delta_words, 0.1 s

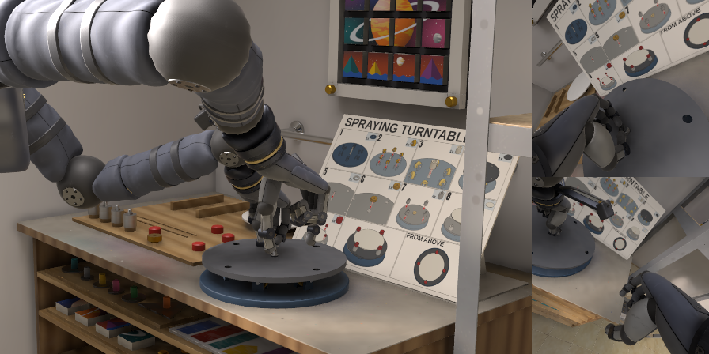R 39 309 1168, 0 100 0, 81 0 58, 36, tips 15 12 124, 15 81 125, 6 44 74, -10 40 66, -21 39 59. L 15 398 1447, 0 100 0, -50 0 -87, 3, tips 18 -34 106, 19 -58 108, 7 -44 67, -10 -41 60, -22 -41 55. Base. Camera 461, 0 18 98, 100 -1 0

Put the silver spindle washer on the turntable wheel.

R right 0 open 1t499500500i500500500m500500500r500500500l500500500 L down 7 away 1 close 3t500498499i501503498m500500499r500500500l500500500 B500500500
